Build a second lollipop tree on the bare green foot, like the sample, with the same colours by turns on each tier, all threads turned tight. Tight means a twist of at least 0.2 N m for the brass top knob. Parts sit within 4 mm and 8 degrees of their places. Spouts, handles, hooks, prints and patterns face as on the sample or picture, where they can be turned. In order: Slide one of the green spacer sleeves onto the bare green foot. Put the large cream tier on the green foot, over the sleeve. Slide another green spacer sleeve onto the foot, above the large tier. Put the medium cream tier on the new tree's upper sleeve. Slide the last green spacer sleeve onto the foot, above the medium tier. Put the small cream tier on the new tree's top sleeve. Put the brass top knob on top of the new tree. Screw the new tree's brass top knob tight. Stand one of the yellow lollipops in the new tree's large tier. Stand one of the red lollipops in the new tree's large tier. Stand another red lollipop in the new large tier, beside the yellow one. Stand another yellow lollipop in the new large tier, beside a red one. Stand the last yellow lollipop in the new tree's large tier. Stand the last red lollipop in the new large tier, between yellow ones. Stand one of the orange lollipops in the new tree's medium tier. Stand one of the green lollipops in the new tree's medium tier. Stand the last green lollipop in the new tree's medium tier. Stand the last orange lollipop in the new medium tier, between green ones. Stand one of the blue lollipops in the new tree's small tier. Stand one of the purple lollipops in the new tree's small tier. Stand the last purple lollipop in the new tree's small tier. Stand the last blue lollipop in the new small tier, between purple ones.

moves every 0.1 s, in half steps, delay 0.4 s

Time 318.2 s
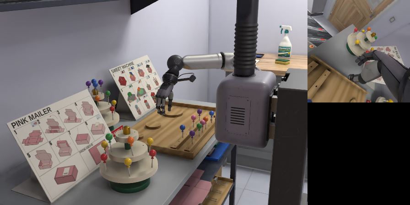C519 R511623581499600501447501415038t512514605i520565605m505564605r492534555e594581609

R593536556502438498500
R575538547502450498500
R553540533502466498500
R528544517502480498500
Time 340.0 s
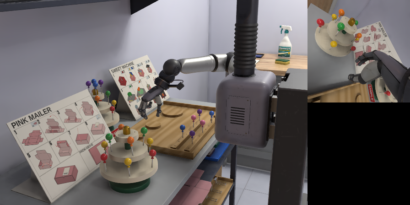C519 R496623568501600498407500464038t512514604i520565605m505564605r492534555e581582611

R586538586504500500500
R573542577
R559544561
R537548539
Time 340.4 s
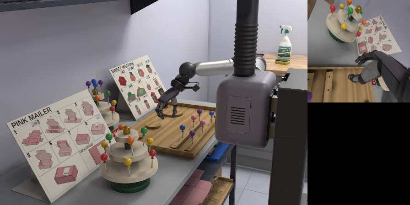C519 R513630585500600498406499465038t512514604i520565605m505564605r492534555e604585606

R518548518
R506534506
R500516500
hold
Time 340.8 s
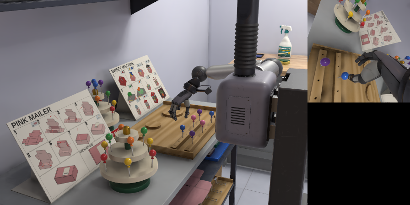C519 R525637597500600500406500465038t512514604i520565605m505564605r492534555e619587599

hold
hold
hold
hold
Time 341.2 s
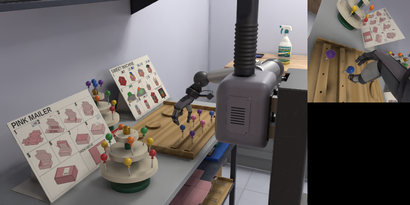C519 R527643600500600500407500464038t512514604i520565605m505564605r492534555e620587598

R496498500
hold
hold
R498500498
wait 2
R498520498t500505500i500496500m500495500
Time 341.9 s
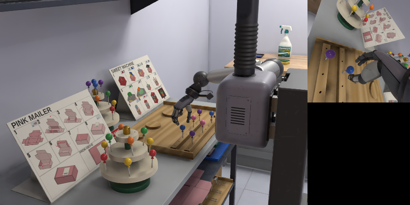C519 R527643600500600500407500465038t512514604i520565605m505564605r492534555e620587598

R500540498
R500538498t500505500i500496500m500495500
Rt500505500i500496500m500495500
Rt500504500i500496500m500495500
Rt500504500i500496500m500495500
Rt500505500i500496500m500495500
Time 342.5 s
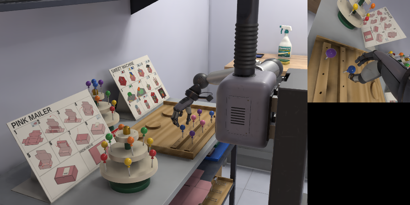C519 R527646600500600500407500465032t512517605i520562605m505561605r492534555e619587598

Rt500500499i500496501m500499500
Ri500496500
R498496498t500507498i500499499m500496498
R498476498t501515496i499497498m500493497r500500498
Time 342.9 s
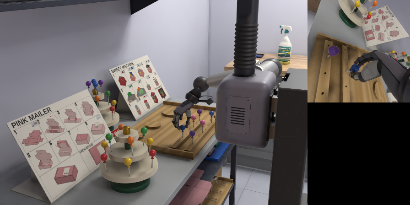C519 R527649600500600500407500465022t513521605i520557605m505555606r492534555e618587599

R498452498t502517496i499496498m500492497e510494496
R500430498r500500497e510492494
R500418498500498500500i499494498
R496404494500494500500m499491497r500500498
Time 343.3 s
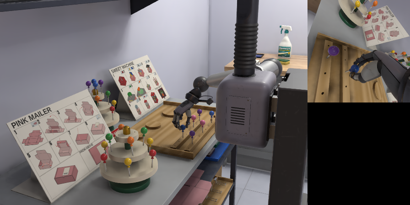C519 R527649600500600500406500465021t512521604i520554605m505554605r492534555e618587599

R488396484500492500500i499493498r500500498
R467406459500488500500r500500498
R447424431500486500500t500515496r500500498
R432442413500486500500t500516495r500500498
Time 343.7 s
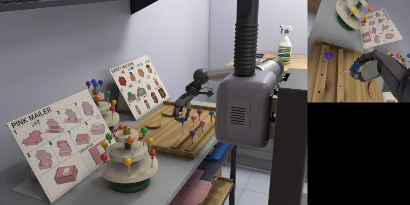C519 R527638600500600500407500464018t513524604i520555605m506554605r492534552e620586598

R426450405500488500500m500491496r500501498
R426454403500488500500i499493498
R426454403500488500500t501517495r500501499
R426454403500488500500i499492498r500501499
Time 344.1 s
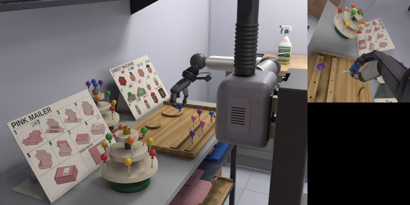C519 R522621594500600500409500458018t513523604i520555605m505554605r492534550e615586601

R426452403500488500500t501518495m500490496e380472518
R426454403500488500500e380476510
R426454403498488502500t501519494
R426454401498488502500
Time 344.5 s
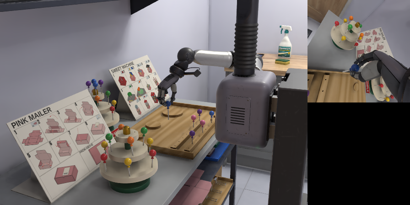C519 R509613577500600501413500451018t513524604i520555605m505554605r492535548e599582608

R428452401500488502500
R428454401500488500500
R428454403500488500500e387464456
R430456409500490500500e397468450
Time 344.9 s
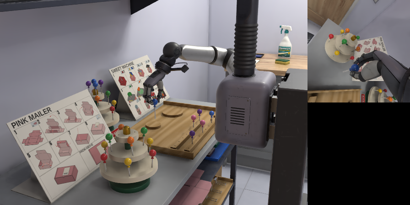C519 R496604560500600500417501445018t513524604i520555605m506554605r492536547e576577610

R438462417500490502500e411472448
R455484439500492502500e439486461
R473504460
R490512482
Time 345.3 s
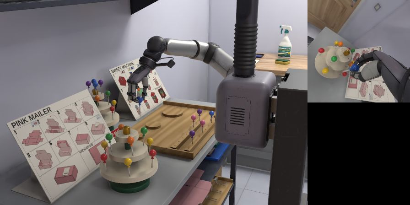C519 R482596542500600500421501438018t513524604i520555605m506554605r492536547e555569604

hold
hold
hold
R500500496
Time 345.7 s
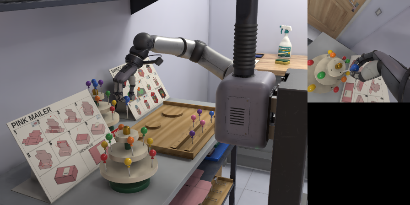C519 R473592531500600501424501434018t513524604i520555605m506554605r492536547e542566597

hold
R496508500496500498500
R488522506492500496500
R484536510492500496500
R484542508
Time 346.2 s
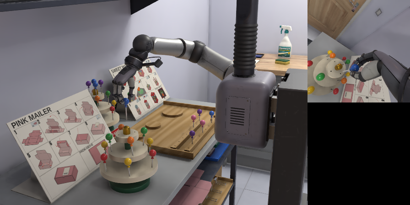C519 R473593530500600500424500434018t513524604i520555605m506554605r492536547e541566597

R490536504498500500500
R494526500
R498514498
R500506498
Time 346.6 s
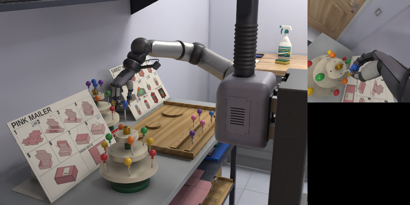C519 R471597531502600497424499434018t513524604i520555605m506554605r492536547e541569597

hold
hold
hold
hold
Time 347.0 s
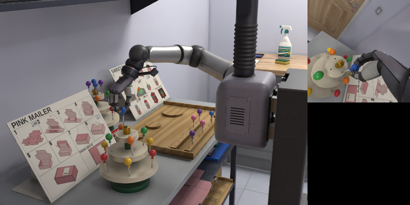C519 R470602532502600496425498434018t513524604i520555605m506554605r492536547e541571598

hold
R502498496
hold
hold
R502498498
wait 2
R500502498
R500504498
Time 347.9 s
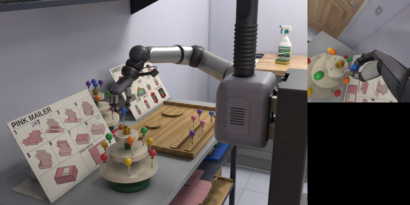C519 R470602532502600496424498434018t513524604i520555605m506554605r492536547e541571598

R500508498
R500508498
R500506498
hold
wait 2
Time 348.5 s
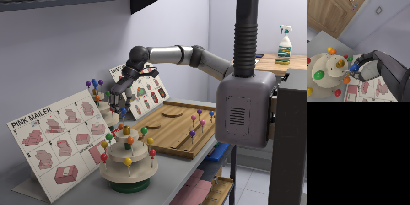C519 R470603532502600496424498434018t513524604i520555605m506554605r492536547e541571598

hold
R500508496
R500514496e498514502
R502516496
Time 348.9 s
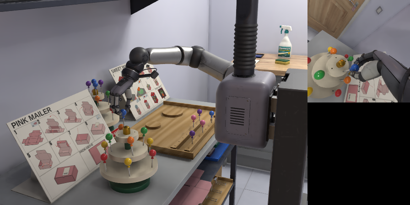C519 R470604532502600496424498434018t513524604i520555605m506554605r492536547e541572598

R502510498
hold
R500502498
hold
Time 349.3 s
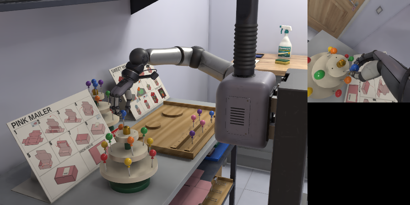C519 R470605532502600496424498435018t513524604i520555605m506554605r492536547e541573598

hold
R500500498t500510498i499496499m500494498
Rt500499500i500499500m500499500
R500498496t500499500i500502500m500502500
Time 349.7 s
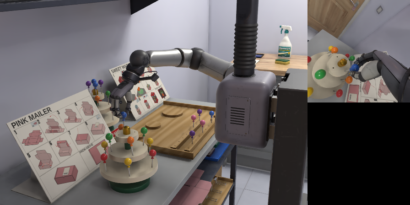C519 R470607532501600496424498435018t513524604i520555605m506554605r492536547e541574598

R500492496t500498500i500503500m500503500
R500474496t500497500i500504500m500504500
R504454500500496500500t500493499i500508500m500509499r500499502
R520454512500482500500t500493500m500508500r500499504
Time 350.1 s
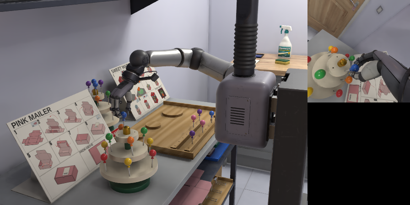C519 R470607532502600496424498434020t513522605i520555605m506554606r492536547e541574598

R539470527500468500500r500499504
R563504547500458502500t500498500r500499505e551530535
R579532561502456502500r500499504e567546543
R589550566502454502500
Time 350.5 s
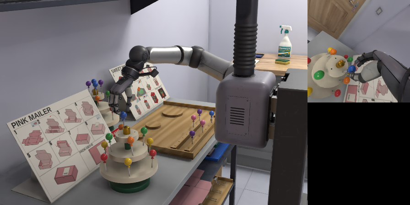C519 R470602532502600496426498433032t513517604i520562605m506561605r492535548e541572598

R591554568502454500500r500500502
R591556566502454500500
R591554566502454500500
R591554568502454500500
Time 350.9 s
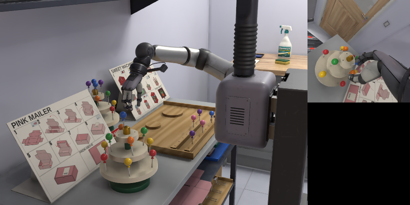C519 R481603541501600497445498417038t513514604i520565605m506564606r492534554e549576603

R591554568502454500500
R591556568502454500500e582524505
R591556568502452500500e580520503
R589556568502452502500e574516497
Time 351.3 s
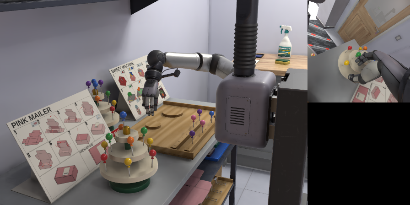C519 R498613554501600498471499404038t513514604i520565605m506565606r492534555e565583609

R589554568502454502500
R589554566502454500500
R587554564502456500500
R569552553502462500500
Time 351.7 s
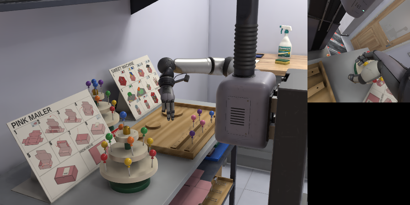C519 R515623567501600499499499400038t513514604i520565605m506565606r492534555e580587611

R549550537502474500500
R526548520500486500500
R512546508500494500500
R504532502
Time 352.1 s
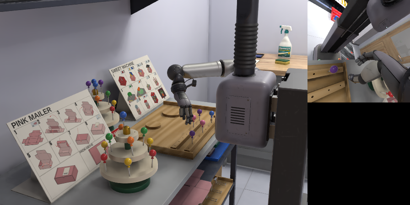C519 R531633579500600500527500404038t513514604i520565605m506565606r492534555e593587609

hold
hold
hold
hold
